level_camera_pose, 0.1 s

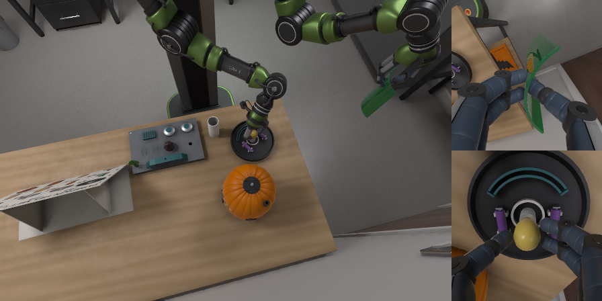R 117 876 407, 2 100 -6, 69 3 72, 31, tips 0 -24 145, 12 23 147, -12 23 147. L 492 616 462, -5 100 1, 96 5 -29, 0, tips 0 7 145, 12 -7 146, -12 -7 146. Base. Camera 959, 0 93 36, 100 -1 0
R529719352502600494569503572031t500500500i500500500m500500500 L623654365495600501596505471000t500500500i500500500m500500500 B500500500

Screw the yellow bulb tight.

R529719351501600492508508599031 Lt500493497i500507497m500507496
